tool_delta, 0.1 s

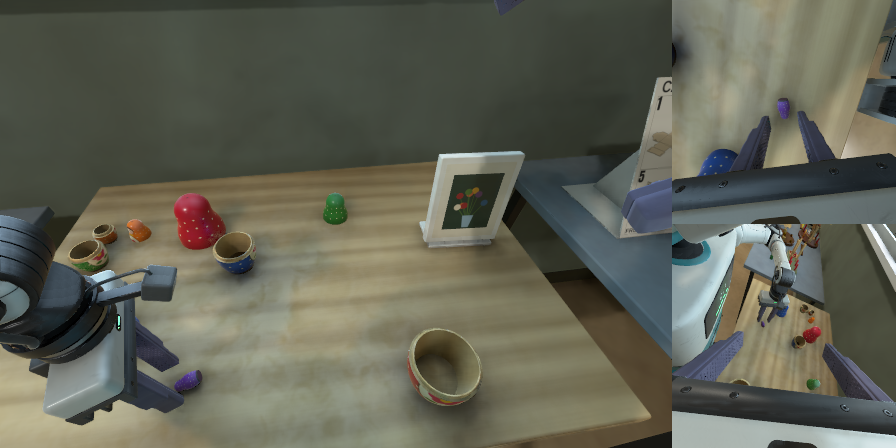R 107 42 142, -78 62 11, -13 -34 93, 128. L -222 423 129, 7 100 3, 45 0 -89, 44. Base. Head -11 45. Camera 452, 0 71 71, 100 0 0

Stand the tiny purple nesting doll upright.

R500500500 L500499491500518501500 B500500500
